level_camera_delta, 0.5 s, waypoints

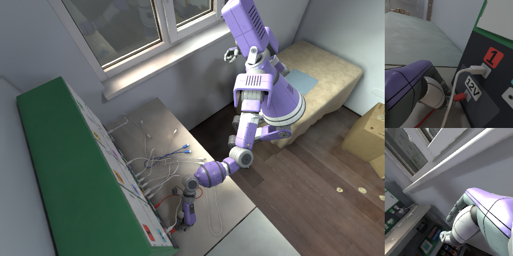R 197 879 1140, -48 35 -80, -86 0 51, 13, tips 15 27 124, 15 66 125, 6 44 74, -10 41 66. L -143 968 74, -62 66 -43, -57 0 82, 0, tips 14 -40 125, 16 -53 126, 7 -44 71, -10 -40 63. Base. Camera 1006, -6 84 54, 100 7 0

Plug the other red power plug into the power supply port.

R498500499500500500499t500499500i499501500m501500499r500500500 L487492495499502502500t502491497i502508498m500500500r500500500 B500500500
